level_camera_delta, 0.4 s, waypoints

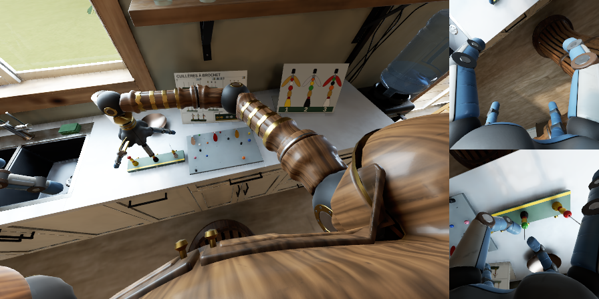R -371 622 399, 0 100 0, -66 0 75, 25, tips 0 -22 163, 146 0 158, 0 22 163, -145 0 158. L -409 265 41, 0 100 0, 90 0 44, 195, tips 0 110 179, 110 0 179, 0 -110 179, -110 0 179. Base. Camera 749, 0 84 54, 100 0 0

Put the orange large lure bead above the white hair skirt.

R532457501500500500501t500500500i499500501m500500500r499500499 L500500500r500500500 B500500500
